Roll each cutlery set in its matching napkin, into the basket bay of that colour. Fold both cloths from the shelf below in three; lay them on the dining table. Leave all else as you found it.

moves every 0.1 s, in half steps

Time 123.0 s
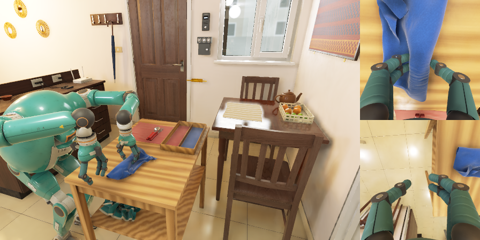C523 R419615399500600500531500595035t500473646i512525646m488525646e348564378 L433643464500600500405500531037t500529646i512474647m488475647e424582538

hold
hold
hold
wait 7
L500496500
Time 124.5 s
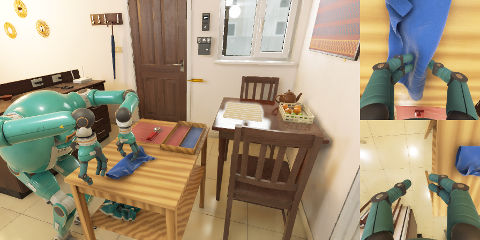C523 R419615399500600500531500595035t500473646i512525646m488525646e348564378 L433638463500600500405500530018t500517643i512482645m488484645e423580538

L506460500t500491497i500508498m500508498
L508458499500500498500t500494499i500507499m500506499
L508458501t500495499i500506499m500505499
L508468501500500498500t500505505i500498503m500498503
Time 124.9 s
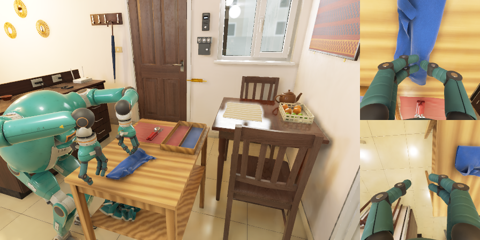C523 R419615399500600500531500595035t500473646i512525646m488525646e348564378 L435629464501600500405501530000t500508640i512490643m488492643e423575537

L504486502t500505505i500498504m500497504
Lt500504504m500498503
Lt500498501i500503501m500502501
L500500500t500496500i500505500m500504500
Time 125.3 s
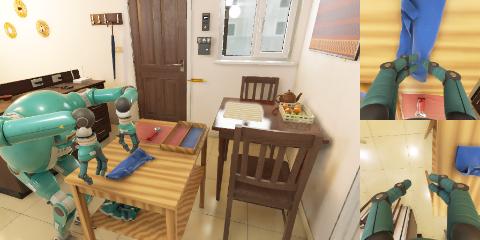C523 R419615399500600500531500595035t500473646i512525646m488525646e348564378 L435627464502600500405502530007t500513645i512488647m488490646e423574538

Lt500496500i500506499m500504500
Lt500496501i500505500m500504501
Lt500503503i500498502m500497502
Lt500522507i500477507m500479506
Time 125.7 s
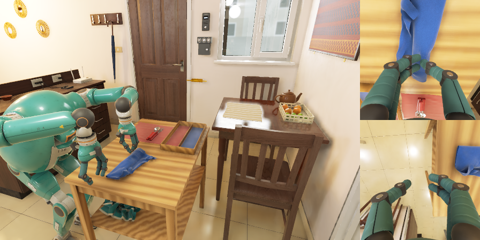C523 R419615399500600500531500595035t500473646i512525646m488525646e348564378 L435627464502600500405502530000t500508646i512494647m488493647e423574537

Lt500543506i500458505m500459505
Lt500558498i500450501m500447501
Lt500540497i500458497
Lt500526494i500474496m500474496
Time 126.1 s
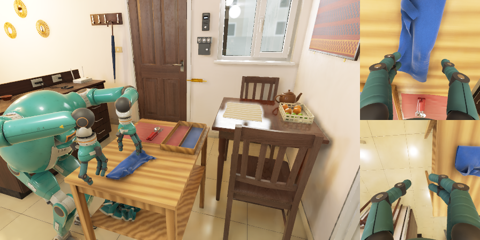C523 R419615399500600500531500595035t500473646i512525646m488525646e348564378 L435627464502600500405502530100t500562650i512445652m488444652e423574537

Lt500513496i500481495m500482495
Lt500509497m500488496
Lt500506498
Lt500500499i500498499m500498499
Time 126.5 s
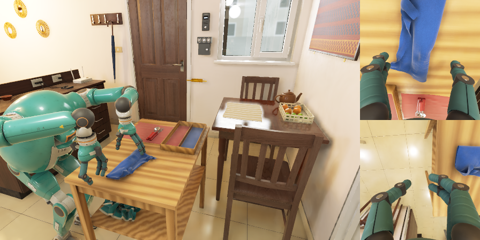C523 R419615399500600500531500595035t500473646i512525646m488525646e348564378 L435627464502600500405502530126t500575646i512428647m488428647e423574537

Lt500490499i500509499m500508499
Lt500488500i500511500m500511500
Lt500488499i500510499m500510499
Lt500491499i500510499m500510499
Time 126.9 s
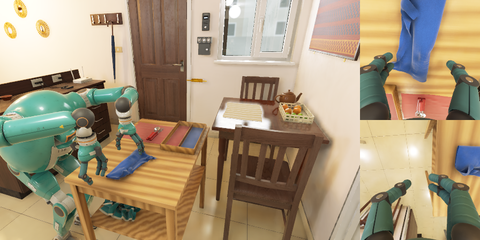C523 R419615399500600500531500595035t500473646i512525646m488525646e348564378 L435627464502600500405502530109t500564646i512438647m488437647e423574537

Lt500493500i500510500m500511500
Lt500494500i500511500m500512500
Lt500495500i500512500m500512500
Lt500494500i500511497m500512496
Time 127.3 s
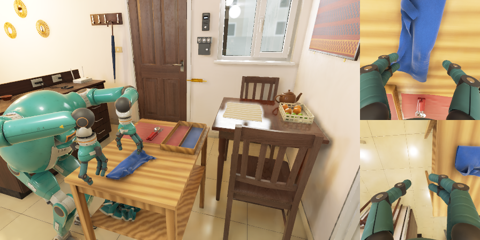C523 R419615399500600500531500595035t500473646i512525646m488525646e348564378 L435627464502600500405502530088t500555645i512450647m488450647e423574537

Lt500493500i500512492m500512491
Lt500492500i500513486m500513485
Lt500491497i500509489m500505493
Lt500491494i500504493m500504493
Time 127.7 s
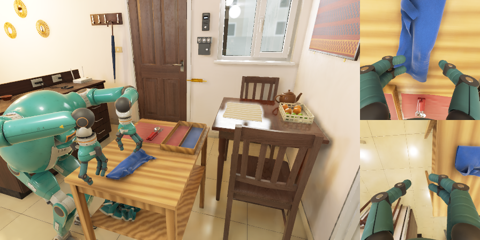C523 R419615399500600500531500595035t500473646i512525646m488525646e348564378 L435627464502600500405502530064t500547645i512466635m488466634e423574537

Lt500491491i500502496m500502496
Lt500491490
Lt500496493
Lt500497495
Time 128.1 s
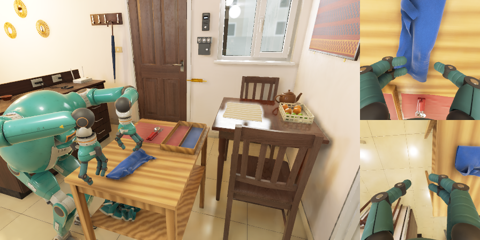C523 R419615399500600500531500595035t500473646i512525646m488525646e348564378 L435627464502600500405502530050t500535634i512468631m488468631e423574537

Lt500498496
Lt500498501i500501500m500501500
Lt500502502i500500499m500499500
Lt500499498m500499500
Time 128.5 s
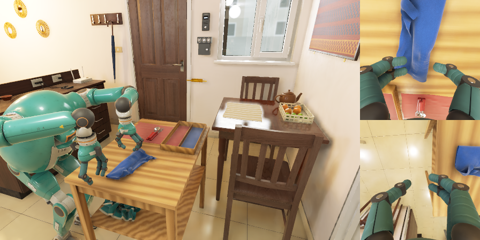C523 R419615399500600500531500595035t500473646i512525646m488525646e348564378 L435627464502600500405502530050t500535633i512469631m488468631e423574537

L500502500t500499497i500499500m500499500
hold
L498504500
L498504498
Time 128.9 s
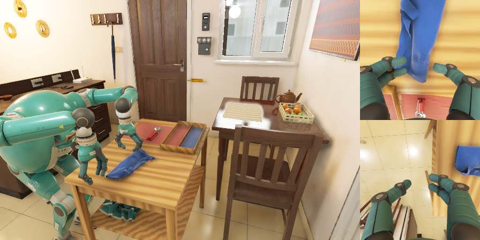C523 R419615399500600500531500595035t500473646i512525646m488525646e348564378 L435628464502600500405502530049t500533630i512468631m488468631e423574537

L498504500
L498504500
L500504500
L500504498
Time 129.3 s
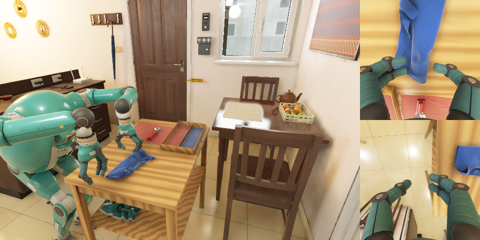C523 R419615399500600500531500595035t500473646i512525646m488525646e348564378 L435629464502600500405502530049t500533630i512468631m488468631e423575537

L498504498500500502500
L498504500
L498504500
L498504500
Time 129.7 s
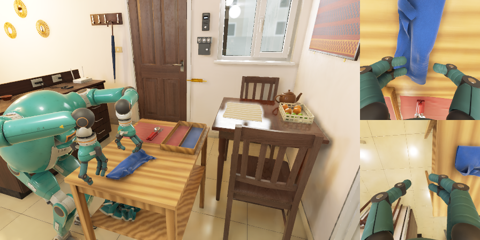C523 R419615399500600500531500595035t500473646i512525646m488525646e348564378 L434630463501600500405501530049t500533630i512468631m488468631e423575537

L498504500
L500504500
L500504500
L498504498
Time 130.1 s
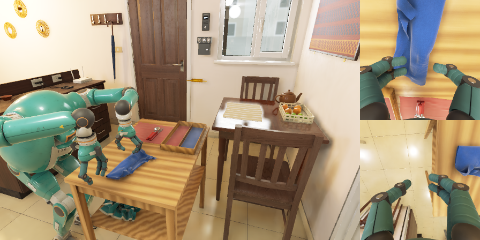C523 R419615399500600500531500595035t500473646i512525646m488525646e348564378 L434631463501600500405501530049t500533630i512468631m488468631e423576537

hold
L498504500
L498504500
L500504500
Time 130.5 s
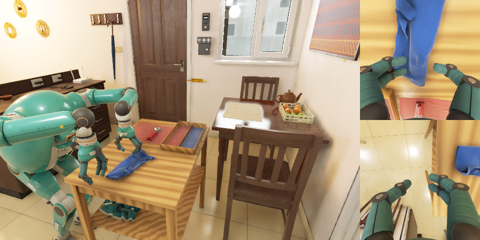C523 R419615399500600500531500595035t500473646i512525646m488525646e348564378 L434631463501600500405501530049t500533630i512468631m488468631e423576537

L498504498
L498504498500500502500
L498504500
L498504500
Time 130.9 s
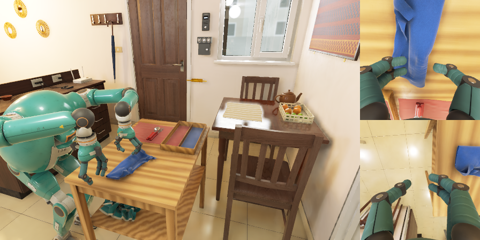C523 R419615399500600500531500595035t500473646i512525646m488525646e348564378 L433632463500600500405500530049t500533630i512468631m488468631e423577537

hold
L500504500
hold
hold
